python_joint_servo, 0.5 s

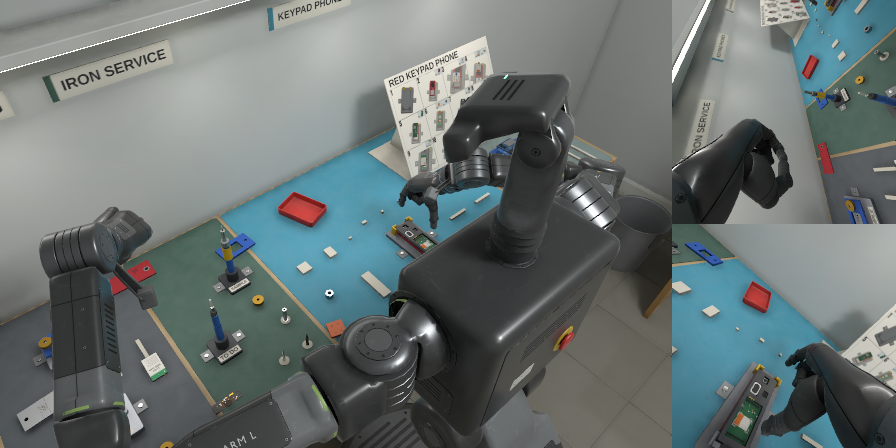R joints 27 64 -35 140 38 -82 56, 367 -239 888, 0 0 -100, 100 6 0, 61, tips 15 -5 124, 15 98 126, 6 44 75, -10 40 66, -22 39 60. L joints 89 86 -67 107 102 -59 -56, 475 402 1090, 52 21 -83, -41 91 -3, 0, tips 17 -39 106, 19 -51 107, 6 -44 68, -10 -42 60, -22 -40 55. Torso joints 276. Base. Camera -195 475 1743, 55 -44 -71, -63 -78 1
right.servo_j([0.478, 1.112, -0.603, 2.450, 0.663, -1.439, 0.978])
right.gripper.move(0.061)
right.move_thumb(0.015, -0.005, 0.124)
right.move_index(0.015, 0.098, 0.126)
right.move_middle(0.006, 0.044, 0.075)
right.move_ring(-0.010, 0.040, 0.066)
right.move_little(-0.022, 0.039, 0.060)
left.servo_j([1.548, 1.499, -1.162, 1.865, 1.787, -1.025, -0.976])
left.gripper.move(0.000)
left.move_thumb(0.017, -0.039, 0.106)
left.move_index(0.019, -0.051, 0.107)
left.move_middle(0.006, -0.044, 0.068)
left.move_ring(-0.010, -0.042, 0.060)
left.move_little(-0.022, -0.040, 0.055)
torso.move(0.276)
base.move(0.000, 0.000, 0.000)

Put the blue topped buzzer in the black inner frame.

right.servo_j([0.485, 1.130, -0.594, 2.376, 0.702, -1.357, 0.891])
right.gripper.move(0.027)
right.move_thumb(0.016, 0.017, 0.106)
right.move_index(0.017, 0.073, 0.107)
right.move_ring(-0.010, 0.040, 0.067)
right.move_little(-0.022, 0.038, 0.060)
left.move_thumb(0.018, -0.042, 0.105)
left.move_index(0.020, -0.050, 0.106)
left.move_ring(-0.010, -0.041, 0.060)
left.move_little(-0.021, -0.040, 0.054)
